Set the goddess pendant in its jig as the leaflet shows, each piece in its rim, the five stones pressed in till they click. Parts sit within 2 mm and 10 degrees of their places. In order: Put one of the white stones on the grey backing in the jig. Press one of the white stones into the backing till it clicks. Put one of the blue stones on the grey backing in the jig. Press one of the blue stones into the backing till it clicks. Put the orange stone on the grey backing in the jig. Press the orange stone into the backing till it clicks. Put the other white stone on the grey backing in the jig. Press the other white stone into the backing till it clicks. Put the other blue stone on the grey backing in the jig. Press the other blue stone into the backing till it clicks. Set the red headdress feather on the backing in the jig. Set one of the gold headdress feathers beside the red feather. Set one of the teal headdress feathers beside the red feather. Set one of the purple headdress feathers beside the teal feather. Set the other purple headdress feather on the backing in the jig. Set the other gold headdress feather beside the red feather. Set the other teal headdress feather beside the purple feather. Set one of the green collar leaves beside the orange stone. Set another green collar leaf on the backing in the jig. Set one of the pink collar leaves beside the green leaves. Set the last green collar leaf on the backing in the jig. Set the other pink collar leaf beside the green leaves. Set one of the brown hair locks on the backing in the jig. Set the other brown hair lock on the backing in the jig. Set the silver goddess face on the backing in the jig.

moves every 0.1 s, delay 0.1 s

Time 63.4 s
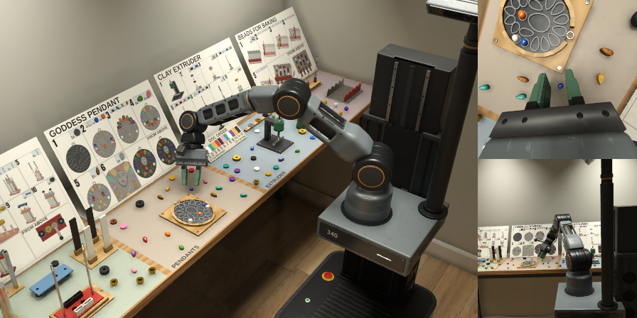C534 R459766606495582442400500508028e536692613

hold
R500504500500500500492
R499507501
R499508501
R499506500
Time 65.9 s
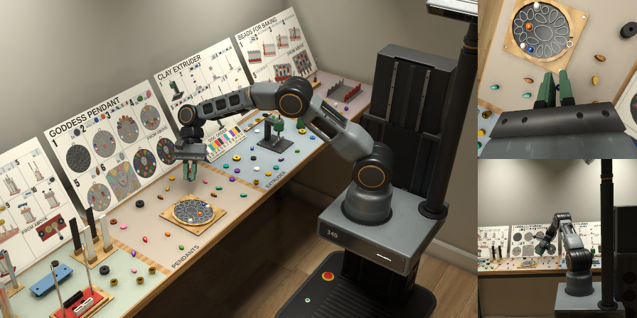C534 R459758602496582442400500507011e538689609

R499499447500495500500
R499500441500494500500
R499501445500494500500
R499503453500495500500
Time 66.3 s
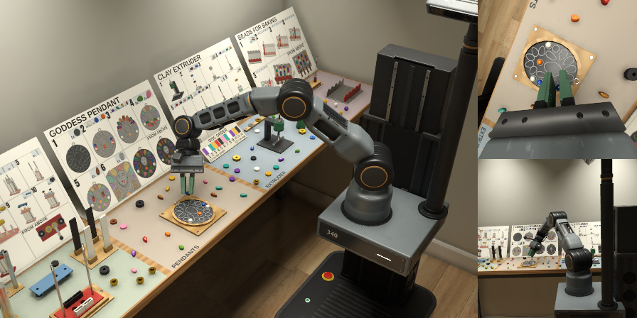C534 R459758579501582443400500498011e537688599

R500508466
R500512480499498500500
R500512492
R499509497
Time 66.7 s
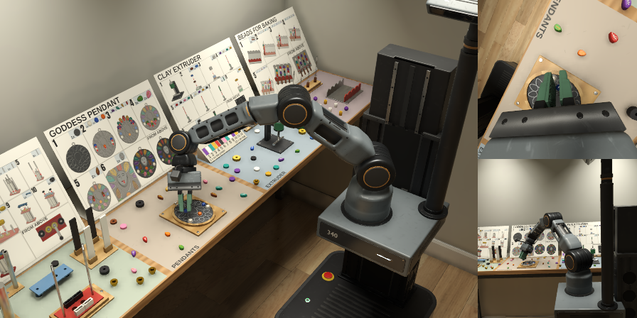C534 R459763567504582442400500494011e535690595

hold
R500501500
hold
hold
hold
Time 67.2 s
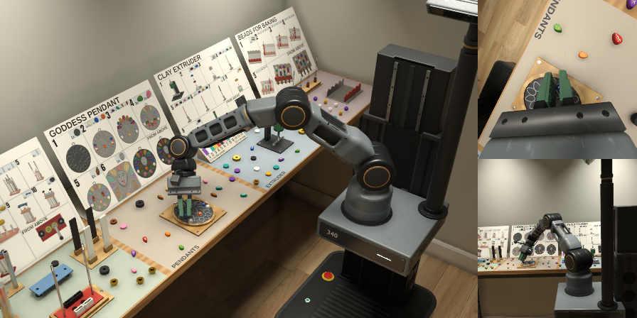C534 R459764566503581442400500494011e535690595

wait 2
R500503500501500500500
R500506501
R500506500
R500505500
R500503500
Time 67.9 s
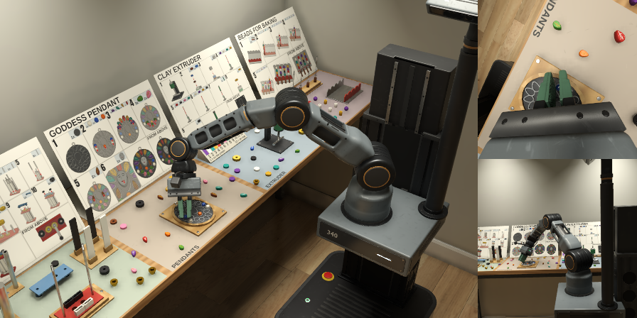C534 R459766566503582443400500494011e534691595

R500502500500500500503
R500501500
hold
hold
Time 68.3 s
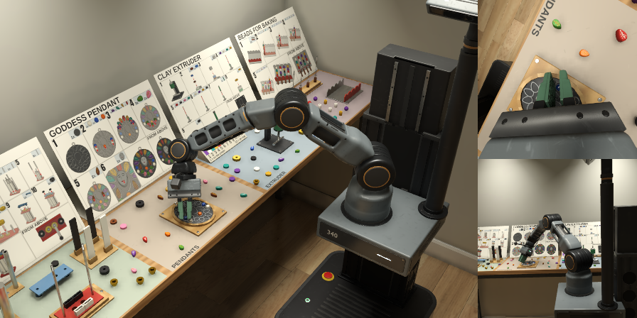C534 R459767566503582443400500494014e534691595

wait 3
R500495500
R500491501502500500486
R499493504510500501500
R499499507520500501500
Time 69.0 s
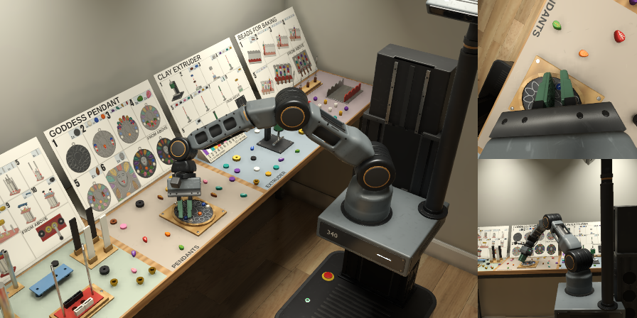C534 R459764567503584445400500494014e535690594

R500503510529500501500
R500505513533500502500
R499506512530500502500
R499506509523500501500
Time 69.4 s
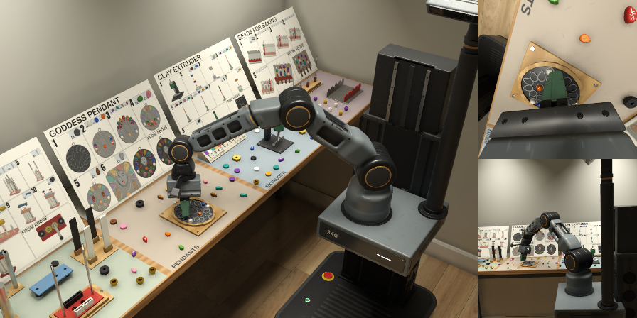C534 R459766571501599483400500494000e537688587

R499507505513500501500
R500509502
R500510501501500500500
R500512500
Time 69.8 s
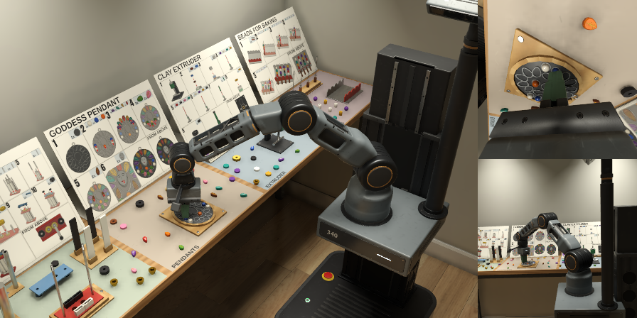C534 R458768573499600499400499494000e537689585

R500513500
hold
hold
R500507500
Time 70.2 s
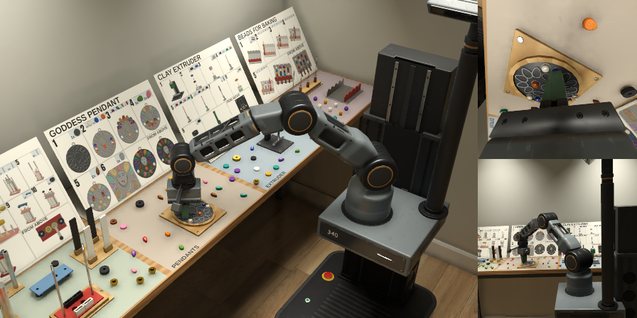C534 R458768573499600499400499494000e536689585

R500501500
R500491500
R500481500500501500538
R498480498499503500500
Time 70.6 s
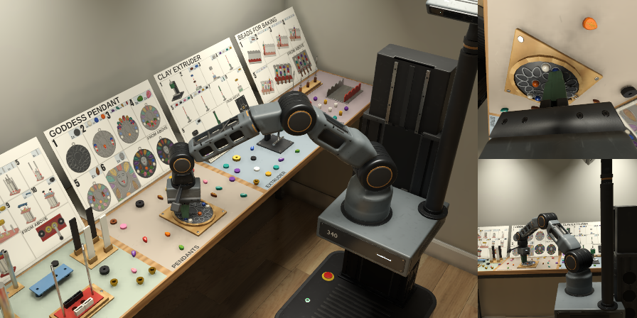C534 R458766573500600499400500494000e538688586

R494487495497506500500
R487494490493512500500
R481497485490519501500
R475498480487525503500
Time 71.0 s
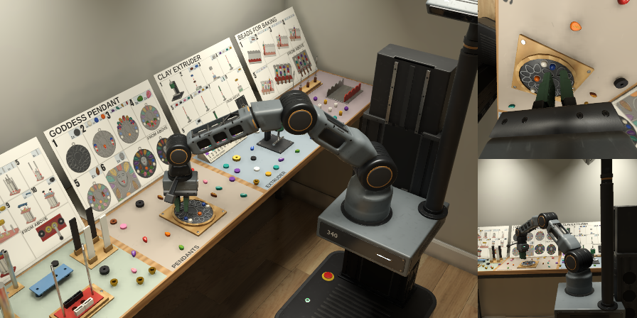C534 R454761570499600492400500508022e535691586

R472498477485529505500
R470497477484531506500
R470498477485531508500
R471498477486531510500
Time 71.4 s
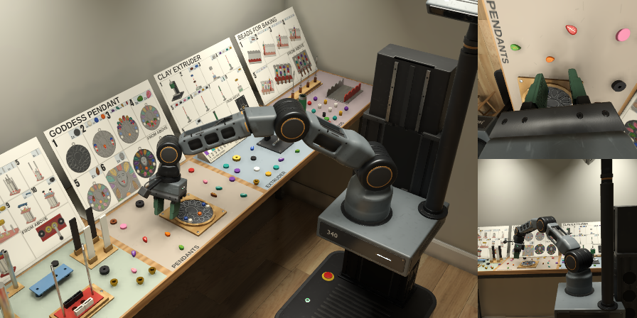C534 R442759560485595474413500549038e532695585

R472498478487531512500
R475500480489528512500
R479503484492524511500
R485509488495517508500
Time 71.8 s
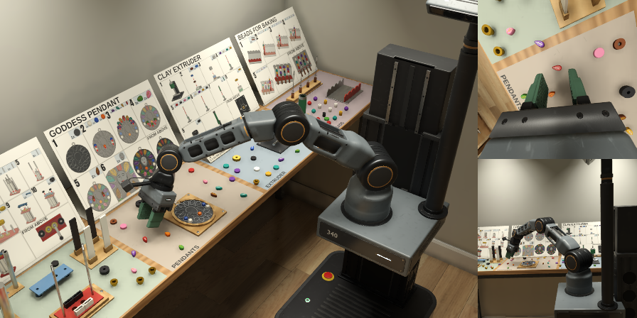C534 R431759551459586470441501581038e532695582

R491513492497510506500
R496513497498505503500
R499509499
R500505500
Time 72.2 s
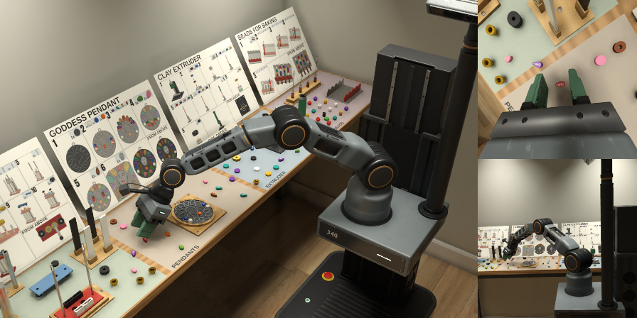C534 R428764548450582472453501588038e531697580

R500503500
R500502500
hold
hold
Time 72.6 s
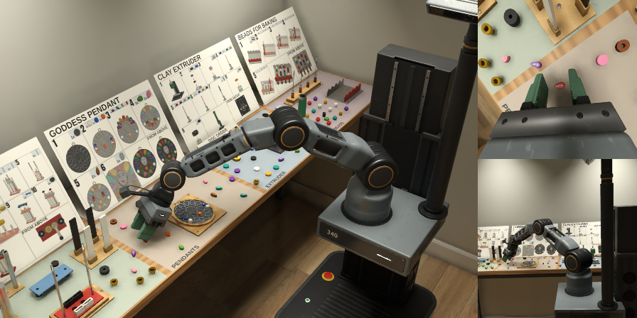C534 R428766549449582472453501588038e531698580

hold
R500504500501500500492
R500508499501499500500
R500509499
R500507500
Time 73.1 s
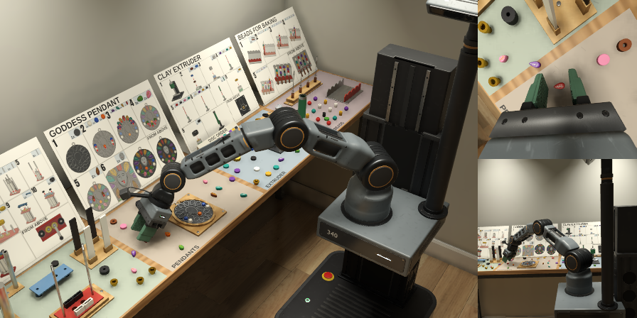C534 R428768548450582472452500588037e531699580

R501505500
R500503500
R500501500
hold
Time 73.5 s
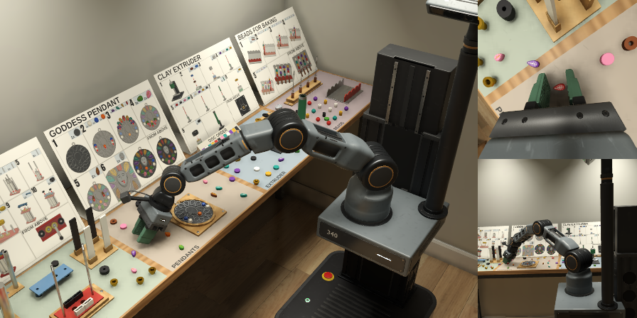C534 R428770548450582472452500588030e530699580

R500500500500500500489
hold
hold
hold
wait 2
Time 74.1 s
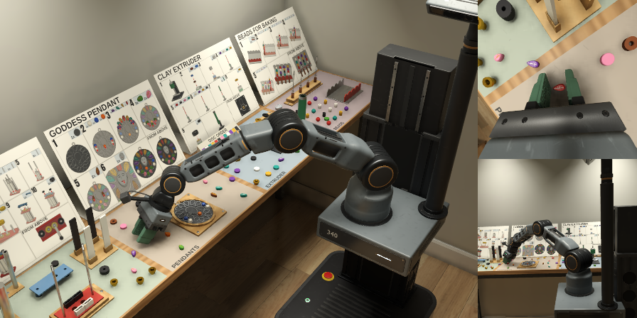C534 R428770548450582472452500588022e530699580

hold
hold
R500495500
R501489501
R504480506499498500500
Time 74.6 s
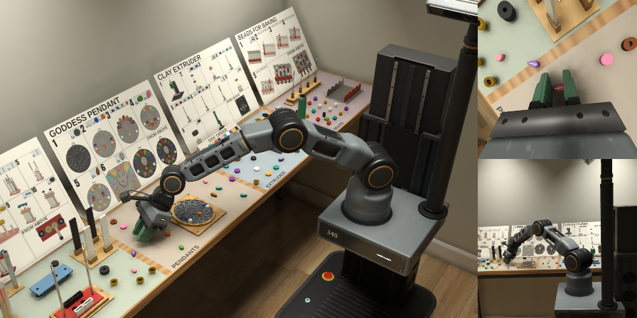C534 R428767548450582472452500588021e531698580

R509476513499496500500
R517478524500491500500
R525485535500487500500
R532492545500484500500
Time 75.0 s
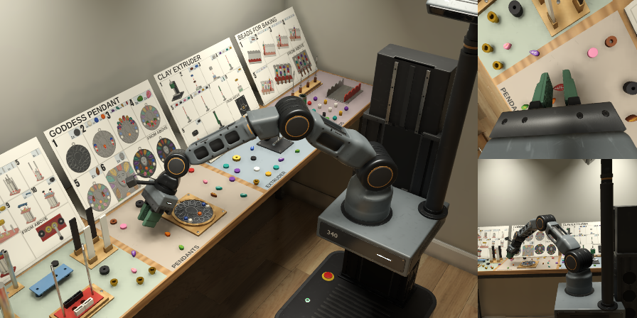C534 R435759558453581466442501581021e537688586

R536498550500482500500
R534502548500482499500
R530504542500484499500
R521508529500489500500
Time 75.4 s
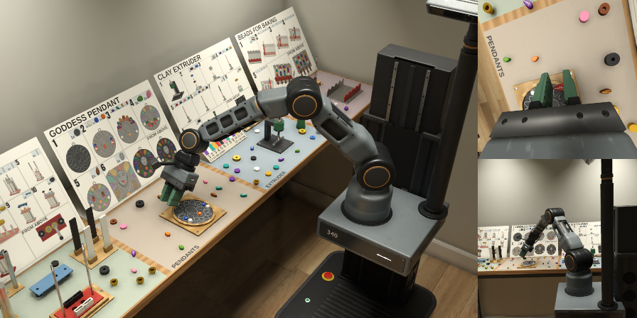C534 R448759578462581456424500565021e543681597

R513512518500493500500
R506512508
R502509503
hold
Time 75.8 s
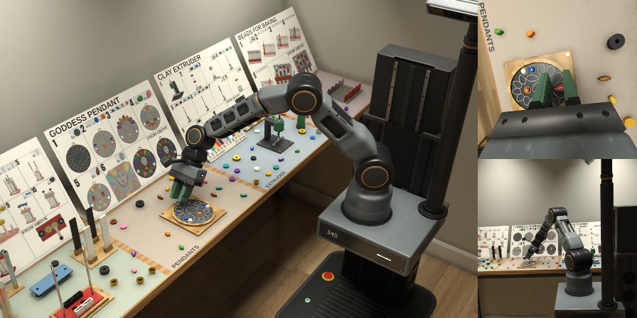C534 R452763583465581454420500560021e543681600

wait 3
R500500500
hold
hold
R500503500
R500506500500499499500
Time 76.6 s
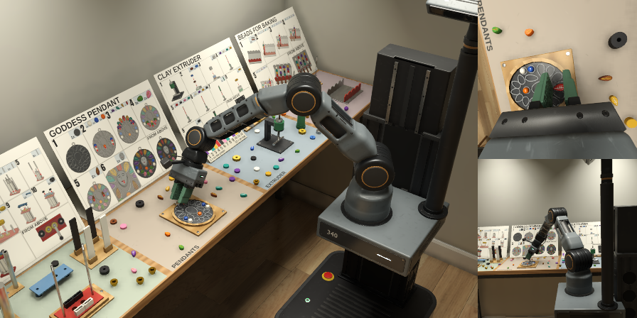C534 R452764583465581454420500560021e543682600

R500507500
R500505500500500500500
R500504500
R500503499500500500503
